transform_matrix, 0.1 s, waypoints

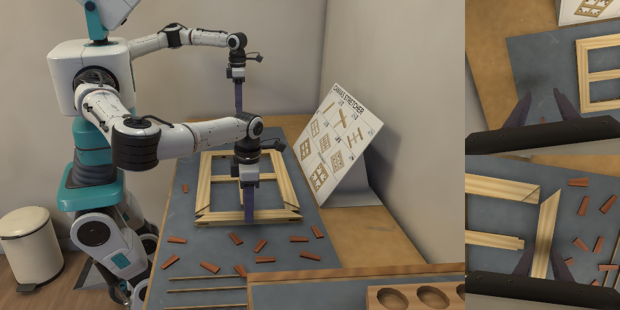R 399 -395 41, 0 0 -100, -23 -97 0, 39. L 540 160 153, 0 0 -100, -23 -97 0, 58. Base. Camera 162 -1144 613, 23 86 -45, 96 -27 -3
right matrix: 0.972 -0.235 -0.003 0.399 -0.235 -0.972 0.000 -0.395 -0.002 0.001 -1.000 0.041; gripper: 0.039
left matrix: 0.972 -0.233 0.001 0.540 -0.233 -0.972 -0.002 0.160 0.001 0.002 -1.000 0.153; gripper: 0.058
base: 0.000 0.000 0.000

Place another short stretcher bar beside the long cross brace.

right matrix: 0.972 -0.235 -0.002 0.400 -0.235 -0.972 0.000 -0.391 -0.002 0.001 -1.000 0.037; gripper: 0.000
